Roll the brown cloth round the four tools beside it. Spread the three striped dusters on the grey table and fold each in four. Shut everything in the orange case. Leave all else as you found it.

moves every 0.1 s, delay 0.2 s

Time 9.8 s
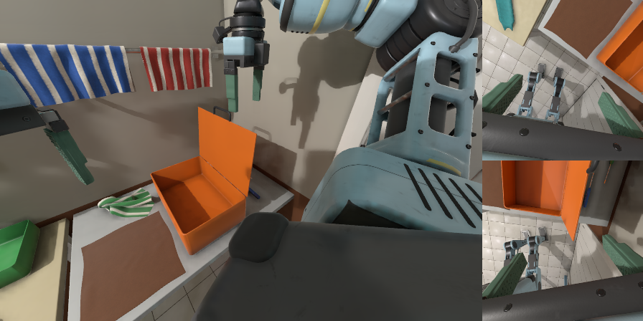C533 R503523351500600500550500587110e574489330 L440532277500600499548500588110e425496205 E439533

hold
E510500
E534499
E568497
E599496
E618495
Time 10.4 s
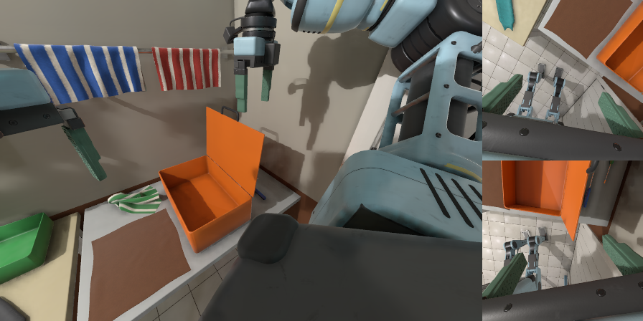C533 R518523350500600500559500580110e586489320 L447532284500600500558500581110e423496213 E446533

E621495
E605496
E575497
hold
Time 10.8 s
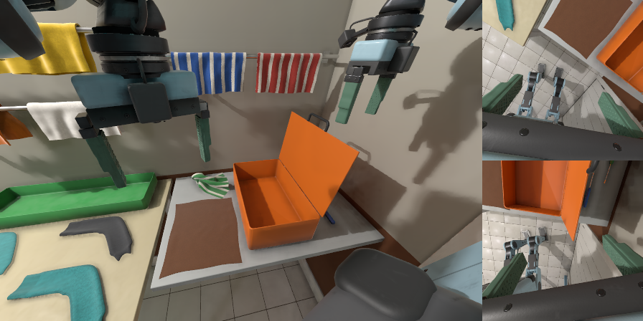C531 R575524326500600500591500542110e620490268 L480533302500600500590500543110e426497252 E475532

hold
hold
hold
hold
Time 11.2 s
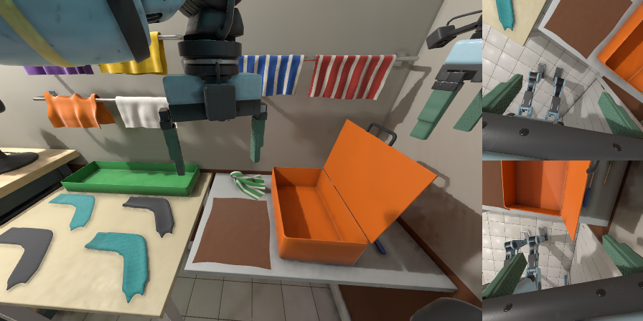C531 R588524315500600500596500529110e625490250 L491533304500600500595500530110e430497262 E483532

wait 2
E498508
E495529
E491553
E489565
E491554
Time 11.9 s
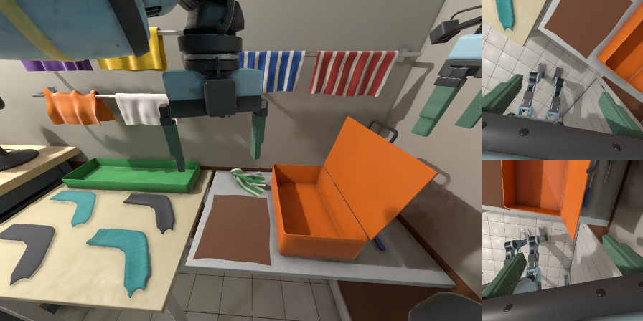C535 R587523316500600500595500530110e625489252 L491532305500600500595500531110e430496262 E482535

hold
hold
hold
hold
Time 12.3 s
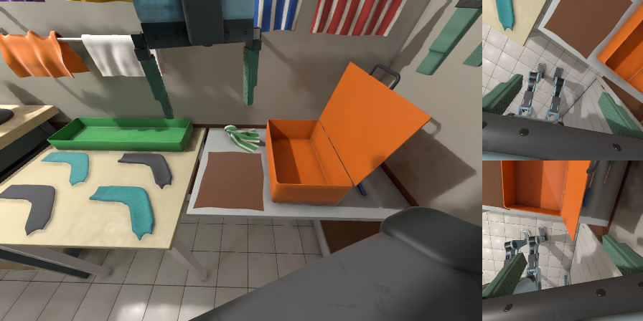C547 R584518322500600500594500533110e624484260 L488527307500600500594500535110e429491262 E480547

hold
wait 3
Le499507505
hold
hold
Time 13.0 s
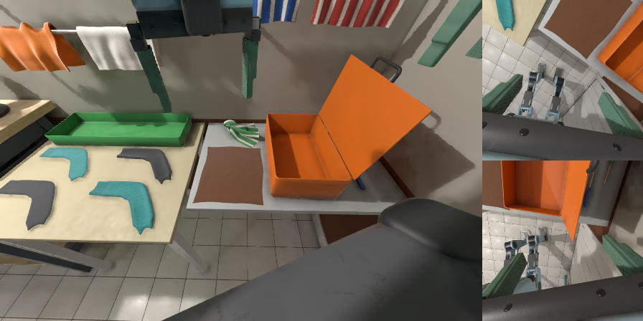C547 R584518323500600500594500533110e624484260 L488527307500600500594500535110e429492263 E480548

hold
hold
B502500503
B508499515
B517498533
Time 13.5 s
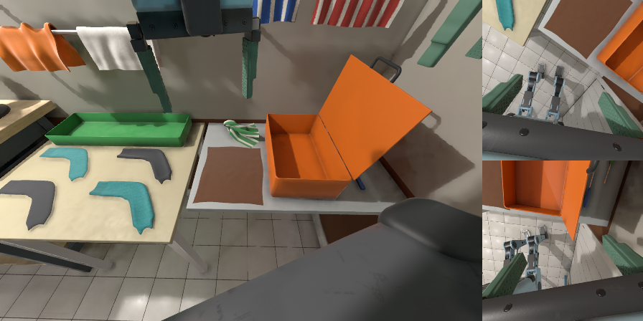C547 R584518323500600500594500533110e623484261 L488527307500600500594500535110e428493264 E480548

B525498549
B531498560
B534498565
B534498565
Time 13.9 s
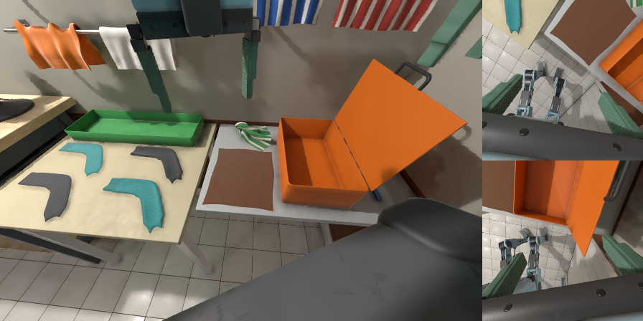C547 R584518323500600500594500533110e622484265 L488527307500600500594500535110e426493264 E480548

B530498558
B524498547
B516499531
B506500513
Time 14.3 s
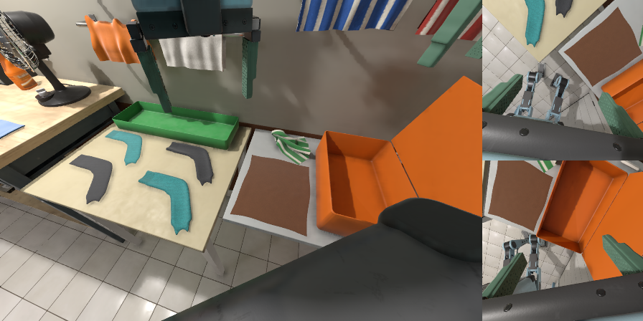C547 R584518323500600500594500533110e623484262 L488527307500600499594500535110e428493263 E480548

hold
hold
hold
hold
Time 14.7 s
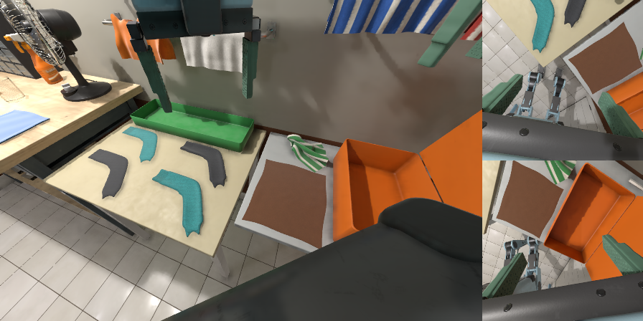C547 R584518323500600500594500533110e624484260 L488527307500600500594500535110e429493264 E480548

hold
hold
hold
hold
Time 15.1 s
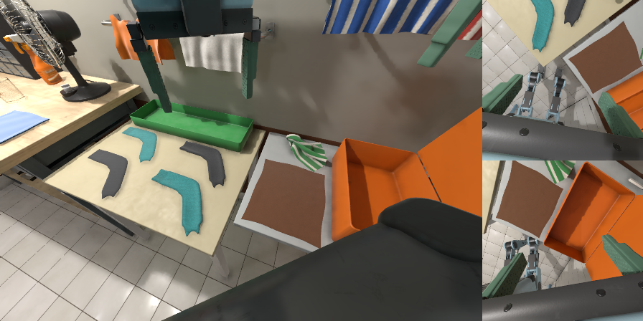C547 R584518323500600500594500533110e624484260 L488527307500600500594500535110e429493264 E480548

hold
E498500
E481496
E452489
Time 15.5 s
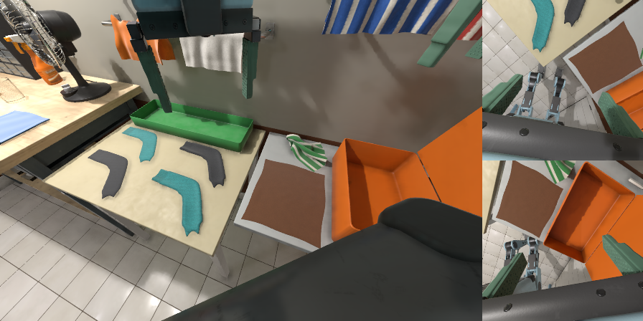C547 R583518323500600500594500534110e624484260 L488527307500600500594500535110e429493264 E480548

E419482
E396477
E393476
E410479
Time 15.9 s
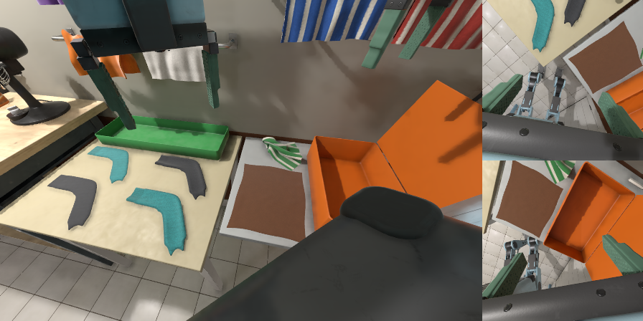C544 R555519341500600500581500558110e611485292 L467528300500600500581500559110e422494242 E464544

E443487
hold
hold
hold
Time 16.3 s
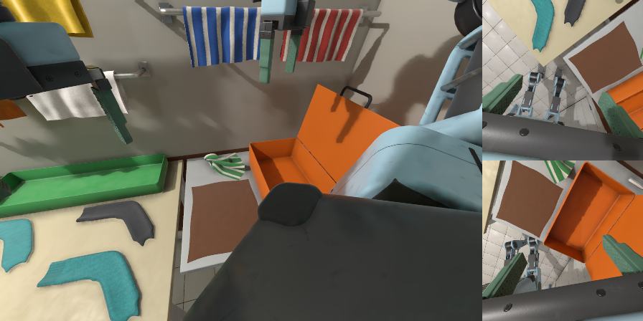C540 R518521351500600500560500580110e586487322 L447530285500600500559500581110e422496216 E446540

hold
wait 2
R505500501500502500500
R512500503500505500492
R522500506501508499500
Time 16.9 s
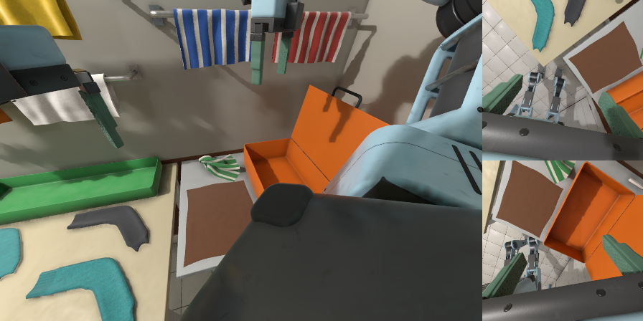C540 R517521352500600500559500581110e586487322 L446530285500600500558500582110e422496215 E446540

R529501508501512498493
R534501509501514498500e518501486
R536500510501514498494e518498481
R537499510501515498500e517502484
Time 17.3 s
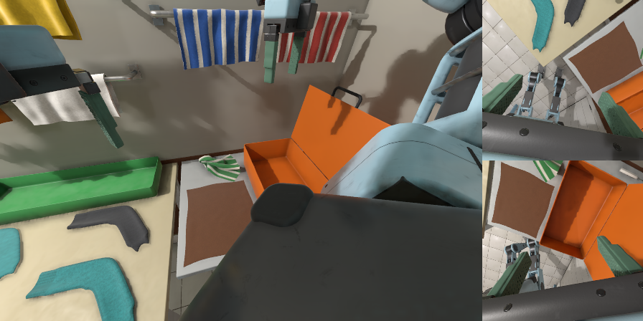C540 R527521354501600501570498571095e593490319 L446530285500600500558500582110e422496215 E446540

R538500510501515498493e517506488
R537501510501515498500e516506489
R537501510501515498494e512501485
R537500510501515498500e510499484
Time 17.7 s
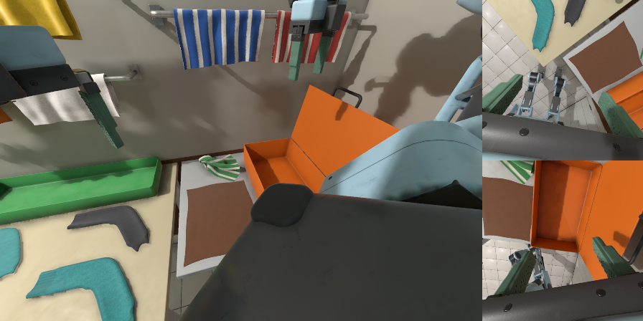C540 R544521359504600502584496554082e600492313 L446530285500600500558500582110e422496215 E446540

R537500510501514498490e510500487
R537503510501513498500
R537506510501511498485
R535511510501507497500
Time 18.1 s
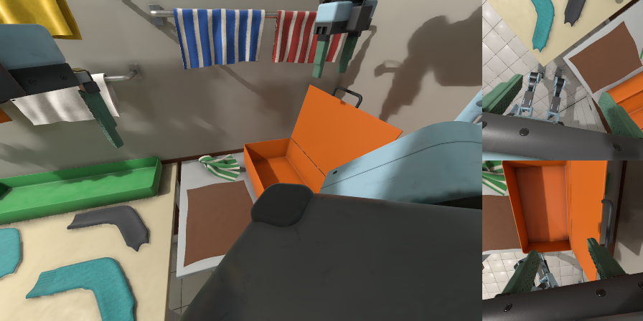C540 R560522363506600502594493534066e605492308 L446530285500600500558500582110e422496215 E446540

R531514508501504497493
R523513506501502497500
R515509504
R507504502
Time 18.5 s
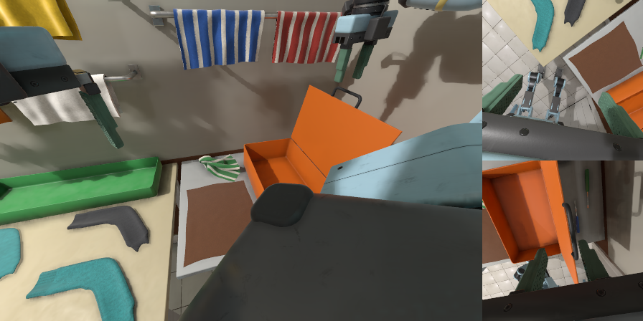C540 R574527367510599503596490525045e610496305 L446530285500600500558500582110e422496215 E446540

R502501501500500499500
R500500500
hold
R500501500500500500497
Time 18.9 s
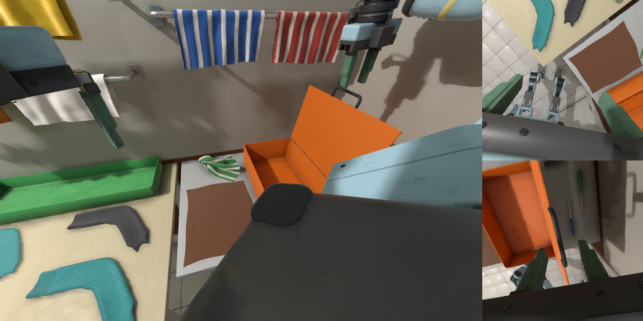C540 R577528368512599503596488524045e610497305 L446530285500600500558500582110e422496215 E446540

R500504500
R501508500500500500490
R502513500
R502516500500500500497
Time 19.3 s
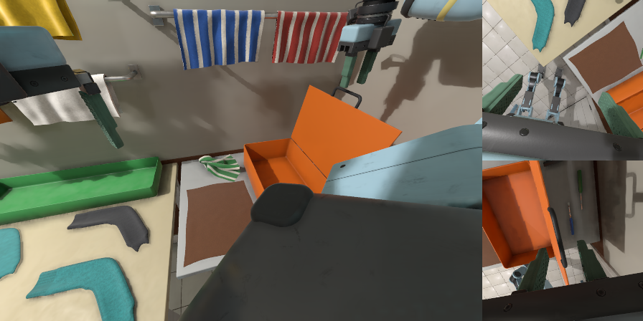C540 R577529368512599503596488524036e611497305 L446530285500600500558500582110e422496215 E446540

R501514501
R501510501
R501505500
hold
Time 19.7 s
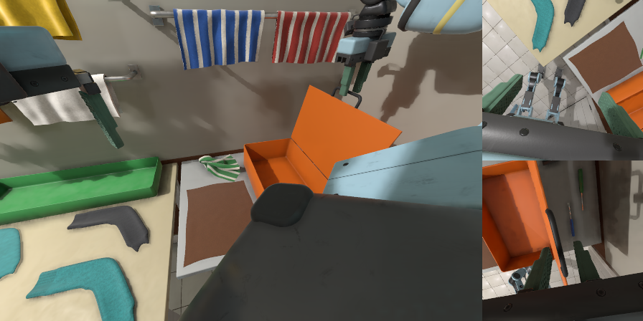C540 R578535368512599503596488524032e612500305 L446530285500600500558500582110e422496215 E446540

hold
hold
R499500500500500500494
hold
R500500500500499500494
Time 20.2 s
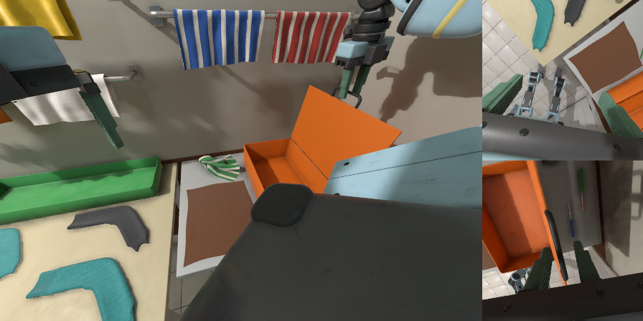C540 R578536368511599503596488524032e613500304 L446530285500600500558500582110e422496215 E446540

R500500500500499500494
R500500500500500500500
R500500500500500500494
hold
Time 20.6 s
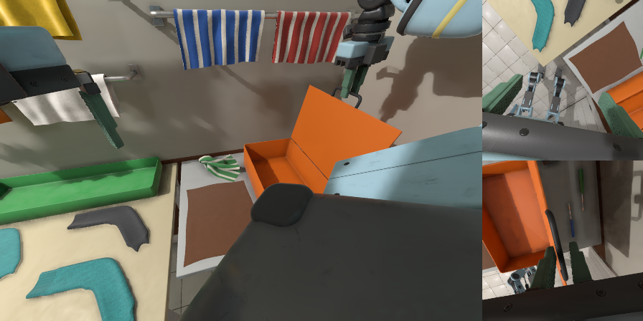C540 R578536368511599503596488525020e613500305 L446530285500600500558500582110e422496215 E446540

R500500500500500500495
hold
R501500500500500500497
hold
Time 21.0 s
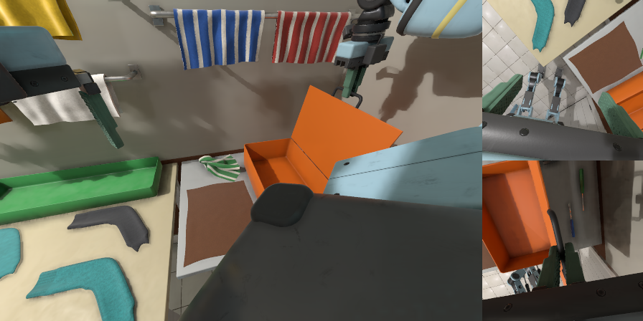C540 R578536368511599503596488525009e613500305 L446530285500600500558500582110e422496215 E446540

hold
hold
hold
R497500499500500499500
R491499498500500498500
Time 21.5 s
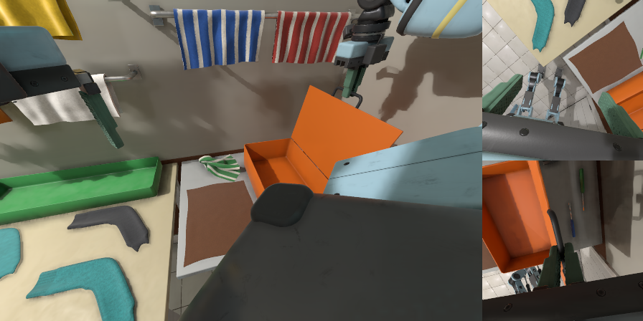C540 R578536368511599503596488525008e613500305 L446530285500600500558500582110e422496215 E446540

R484499496501499497500
R479499494501499497500
R477500494500499497500
R478501494500499497500
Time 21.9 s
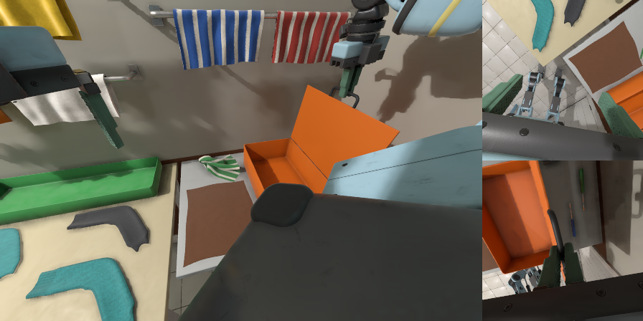C540 R573536367514599504596485524008e610498306 L446530285500600500558500582110e422496215 E446540

R477502494500499497500
R477503494500499498500
R477504494500499498500
R478505494500499497500
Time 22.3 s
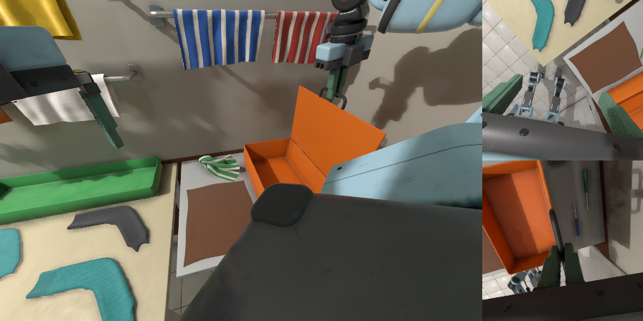C540 R563536364519598505595480524008e606495309 L446530285500600500558500582110e422496215 E446540

R478506494499499497500
R478507494499499498500
R479508494500499498500
R479508494500499497500
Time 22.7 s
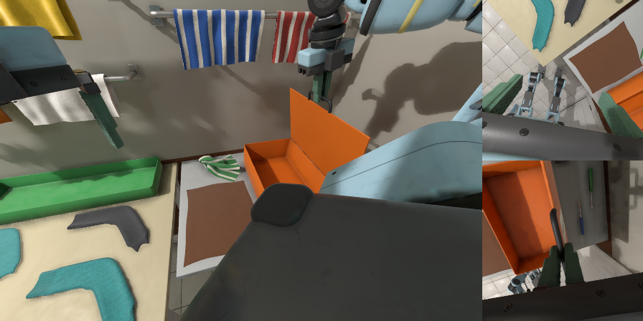C540 R553538362523597506594476523008e601492313 L446530285500600500558500582110e422496215 E446540

R479510494500499497500
R480510494500499498500
R480511494500499498500
R480512494500499497500
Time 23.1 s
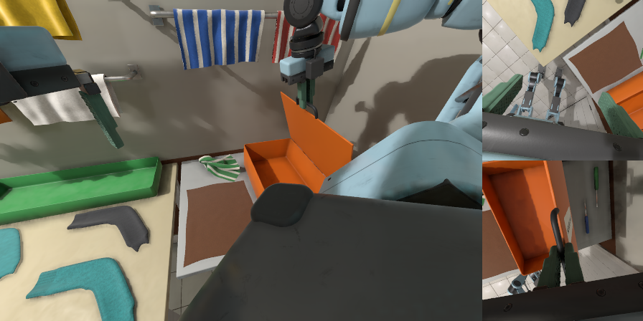C540 R544542359528596508593471523008e594489317 L446530285500600500558500582110e422496215 E446540

R481513495499500497500
R482513495499500498500
R486511496500499498500
R491507497
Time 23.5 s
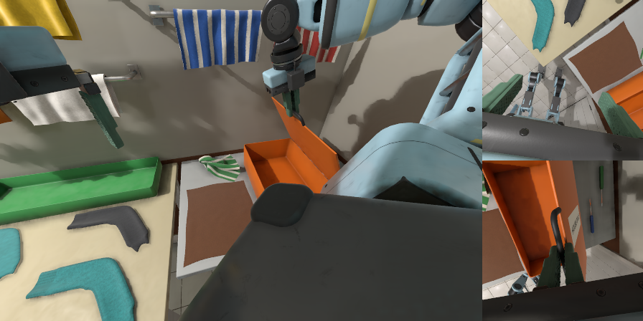C540 R535547357532594508592467522008e586486321 L446530285500600500558500582110e422496215 E446540

R495504498
hold
hold
hold
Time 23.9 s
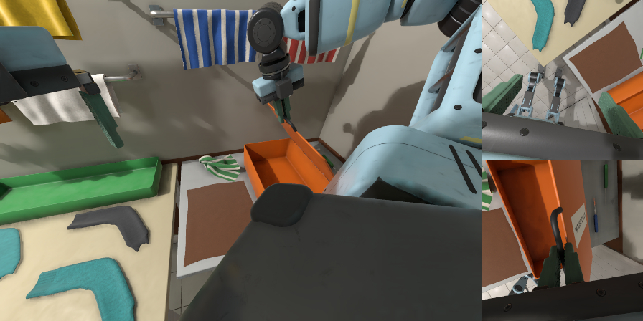C540 R532550356533594509591466522008e583485322 L446530285500600500558500582110e422496215 E446540

R498502499499499499500
R493505498
R488509497499499498500
R485512496499499497500
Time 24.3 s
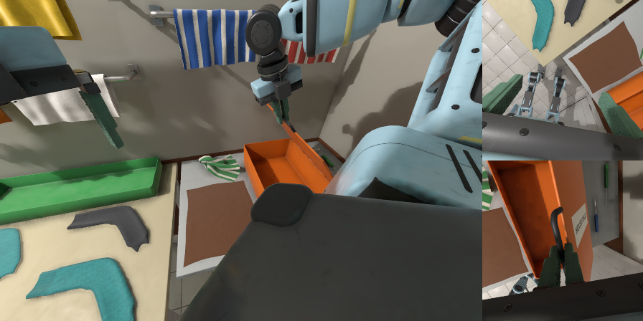C540 R530551356534594509591465523008e582485323 L446530285500600500558500582110e422496215 E446540

R484515495500499497500e481501511
R484516495500499498500e485507515
R485517496500499498500e484507514
R486517496500499498500e481504511
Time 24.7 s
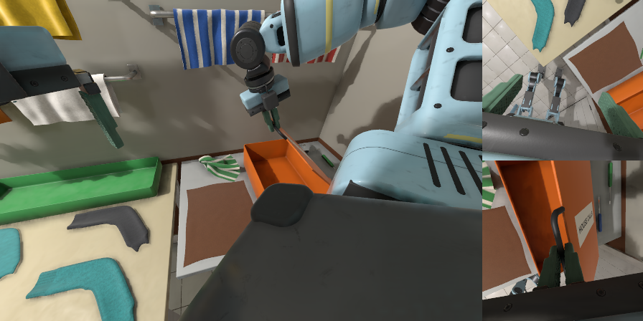C540 R524558354538592510589461523008e574485328 L446530285500600499558500582110e422496215 E446540

R487518497500499497500e481506512
R487519497500499497500e484511515
R488520497
R489520497499500498500
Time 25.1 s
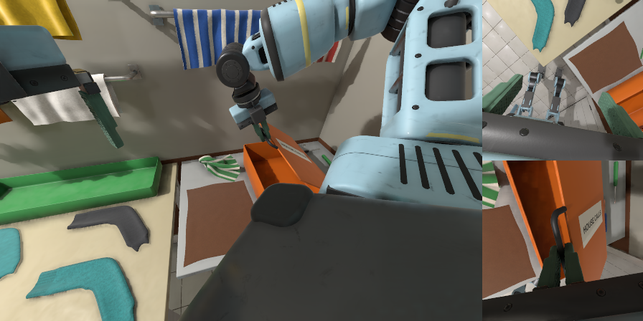C540 R518565353542590511587457522008e566488333 L446530285500600500558500582110e422496215 E446540

R490520497500500497500e481508511
R491521498500499497500e484514514
R492521498500499497500e484512512
R493521498e482509508
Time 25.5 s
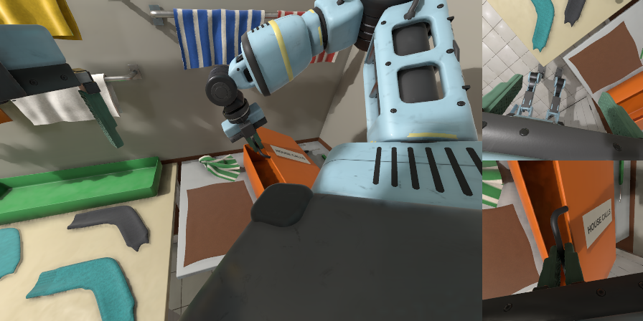C540 R514574351545588512585453522008e558492338 L446530285500600500558500582110e422496215 E446540

R494521498499500498500e485512509
R495519499499500497500e488516511
R496517499500499497500e489513509
R497516499500499498500
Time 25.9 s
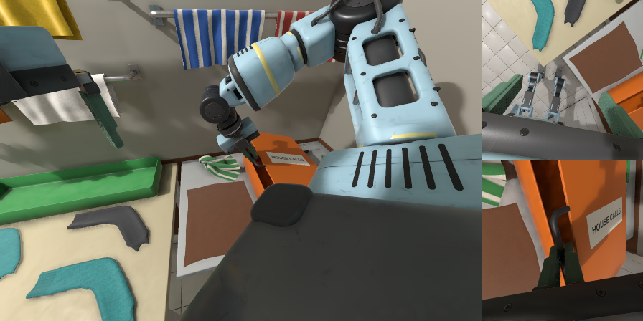C540 R511583351549586512584449521008e551497342 L446530285500600500558500582110e422496215 E446540

R498514499
R498513499499499499500e494511506
R499512499500499498500e495513507
R499511500e495511506
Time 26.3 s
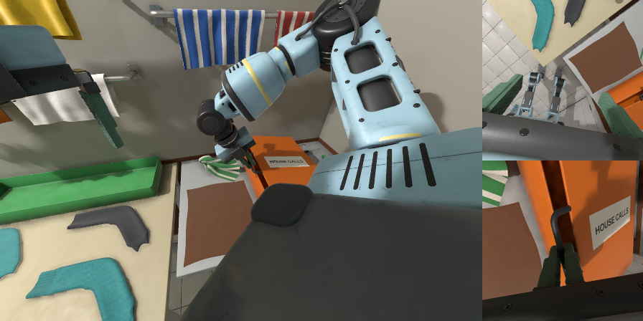C540 R510589350551585513582447521008e546500344 L446530285500600500558500582110e422496215 E446540

R500510500499500499500e495508504
R500509500499500499500e494505502
R500508500e494504501
R500506500499499499500e496503501
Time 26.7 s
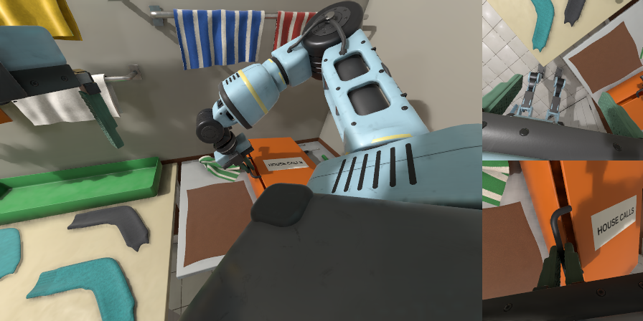C540 R509594350553584514581446521008e544504346 L446530285500600500558500582110e422496215 E446540

hold
hold
R500500500
hold
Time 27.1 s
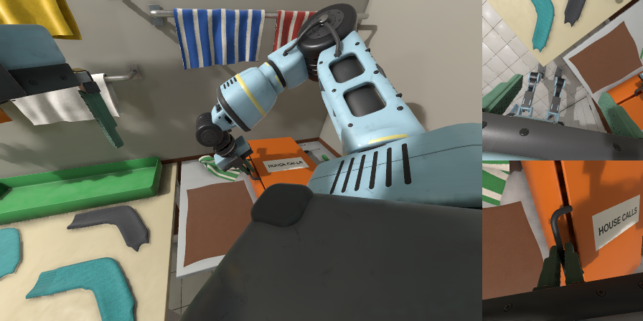C540 R509595350553584514581445521008e542504346 L446530285500600500558500582110e422496215 E446540

hold
R500502500
R500503500500500499500
R500504501
R500504501
R500504501e500506503
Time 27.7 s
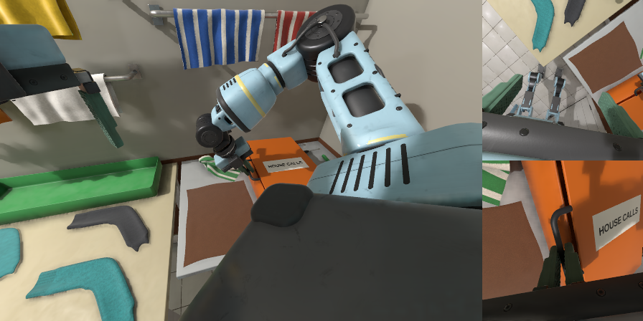C540 R509596350554583514580444520008e541505346 L446530285500600500558500582110e422496215 E446540

R500505501e501509504
R500505501499499499500e501509504
R500504501e501509504
R499504501e500506503
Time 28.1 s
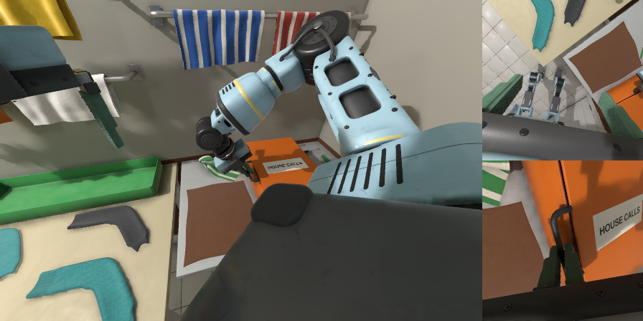C540 R509599350554583514580444520008e541508348 L446530285500600500558500582110e422496215 E446540

R499504501500500500500e498503501
R500500500 L500500500
hold
hold
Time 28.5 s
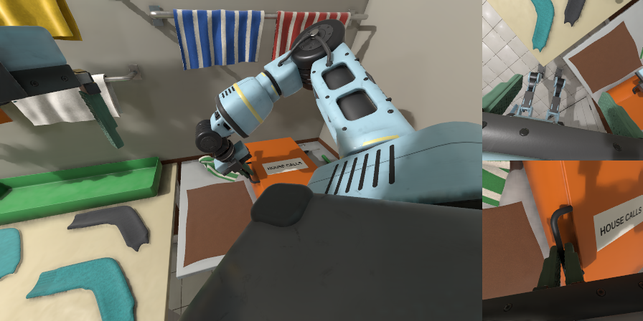C540 R509600350555582514580443520008e541509348 L446530285500600500558500582110e422496216 E446540

hold
hold
hold
R500500500499499500511
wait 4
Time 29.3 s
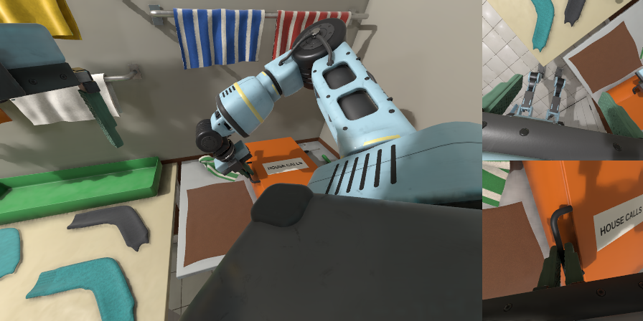C540 R509599350555582514580443520008e541509348 L446530285500600500558500582110e422495215 E446540

hold
hold
hold
R496494500
R492488498500500500504
